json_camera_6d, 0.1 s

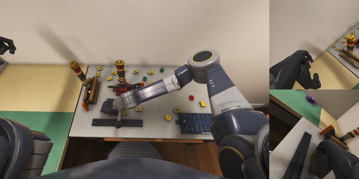R -135 141 665, 0 50 87, -98 -17 10, 11, tips 17 27 107, 18 63 108, 7 43 71, -10 40 63, -21 39 57. L -491 -119 450, 9 51 86, -19 85 -49, 26, tips 16 -19 107, 16 -75 108, 6 -44 74, -10 -40 66, -21 -39 59. Base. Head 1 60. Camera 1411, 0 -50 -87
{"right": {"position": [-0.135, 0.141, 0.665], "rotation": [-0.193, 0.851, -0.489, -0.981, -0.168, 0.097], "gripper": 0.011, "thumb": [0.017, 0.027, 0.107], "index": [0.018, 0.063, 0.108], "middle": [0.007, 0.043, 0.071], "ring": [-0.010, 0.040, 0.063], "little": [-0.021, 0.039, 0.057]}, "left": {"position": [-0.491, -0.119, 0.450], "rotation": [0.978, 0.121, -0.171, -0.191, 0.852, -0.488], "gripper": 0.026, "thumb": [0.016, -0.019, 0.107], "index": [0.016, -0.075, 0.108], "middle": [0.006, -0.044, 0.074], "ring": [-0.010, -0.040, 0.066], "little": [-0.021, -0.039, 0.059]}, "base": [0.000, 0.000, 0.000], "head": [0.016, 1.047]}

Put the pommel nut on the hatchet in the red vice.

{"right": {"position": [-0.134, 0.127, 0.643], "rotation": [-0.176, 0.853, -0.491, -0.984, -0.152, 0.089], "gripper": 0.000, "thumb": [0.017, 0.030, 0.105], "index": [0.019, 0.057, 0.106], "middle": [0.007, 0.043, 0.069], "ring": [-0.010, 0.040, 0.061], "little": [-0.020, 0.040, 0.054]}, "left": {"position": [-0.491, -0.119, 0.450], "rotation": [0.978, 0.121, -0.170, -0.191, 0.852, -0.488], "gripper": 0.025, "thumb": [0.016, -0.019, 0.108], "index": [0.017, -0.075, 0.108], "middle": [0.006, -0.044, 0.074], "ring": [-0.010, -0.040, 0.066], "little": [-0.021, -0.039, 0.059]}, "base": [0.000, 0.000, 0.000], "head": [0.016, 1.047]}
